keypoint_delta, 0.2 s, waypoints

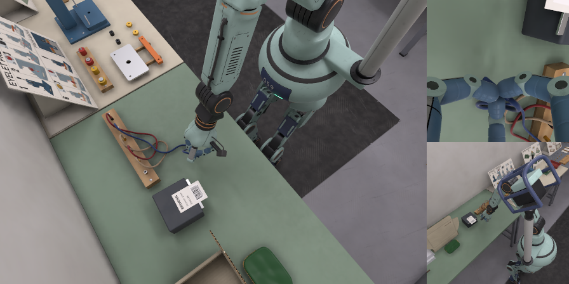R -90 790 304, -29 91 -28, -94 -33 -10, 1, tips 0 -8 128, 9 3 132, -8 3 132. Base. Camera 856, -3 91 41, 100 4 0

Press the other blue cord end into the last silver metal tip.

R478505503465485484464471476t500509493i481492482m519490483 B500500500
